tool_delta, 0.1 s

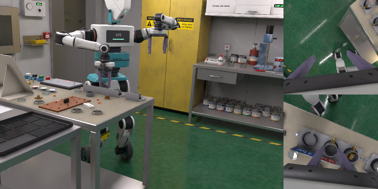R -236 460 1946, 1 100 1, 96 -1 -28, 53. L 130 240 2217, 0 100 0, -86 0 -51, 128. Base. Camera 512, 1 25 97, 100 -5 0

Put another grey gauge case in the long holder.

R501500507500500500492 L500500500 B500500500
